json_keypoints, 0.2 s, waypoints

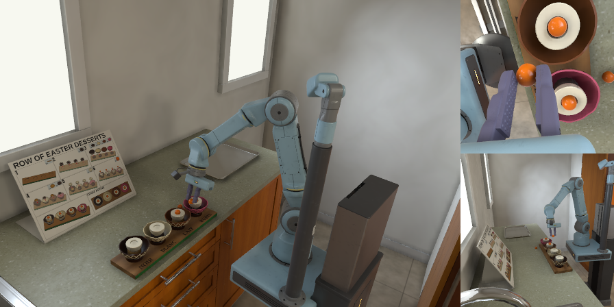R 392 221 141, -3 34 -94, 99 10 0, 21. Base. Camera -422 1034 884, 56 -71 -43, -76 -64 7
{"arm": {"points": [396.2, 180.6, 253.6, 371.8, 219.1, 140.7, 412.2, 223.2, 140.7]}, "base": [0.0, 0.0, 0.000]}

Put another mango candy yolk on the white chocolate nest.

{"arm": {"points": [404.1, 234.8, 252.4, 380.0, 273.7, 139.7, 420.1, 277.9, 139.8]}, "base": [0.0, 0.1, 0.000]}
